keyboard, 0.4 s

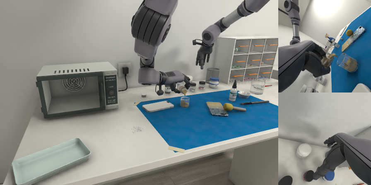R 383 235 1145, 0 100 0, 12 0 99, 96, tips 15 -12 123, 26 105 124, 5 106 125, -16 106 122, -40 102 103. L 218 299 874, 48 72 49, -82 57 -4, 28, tips 15 -25 124, 22 -68 125, 5 -69 125, -12 -42 56, -28 -39 51. Base. Camera 373, 0 34 94, 100 0 0

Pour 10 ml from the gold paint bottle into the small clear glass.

L> r1 s1 i1 x15
